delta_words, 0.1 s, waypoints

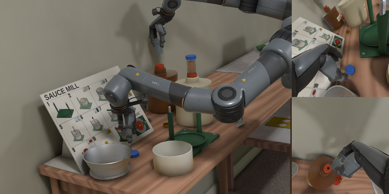R 23 354 1951, 0 100 -1, -53 0 85, 27, tips 16 22 123, 25 67 125, 6 63 124, -14 42 56. L -107 577 1460, 0 100 0, -5 0 -100, 57, tips 17 -10 124, 27 -83 125, 6 -84 124, -13 -40 67. Camera 660, -3 29 96, 100 9 0

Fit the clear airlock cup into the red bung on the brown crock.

R left 3 down 29 near 1 tipaway 0 close 15t503525493i499486496m500489495r500500500 L right 0 tipaway 0 open 1t500500500i500500500m500501500r500500499
